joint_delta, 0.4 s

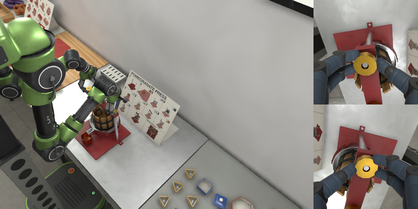R joints -1 -18 134 9 -83 167, 377 -201 289, -9 -2 -100, -96 -27 9, 22, tips 0 -21 144, 12 18 145, -12 19 146. L joints -35 -6 124 -10 -84 -165, 391 23 287, -8 3 -100, 94 -32 -9, 23, tips 0 22 144, 12 -17 145, -12 -19 146. Torso joints 825. Base. Camera -143 -861 1291, 53 39 -75, 65 -76 6

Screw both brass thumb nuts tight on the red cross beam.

R496498503494500510485t500521491i500485494m500483493 L473510491392451676505t500503500i500497500m500497500 B500500500
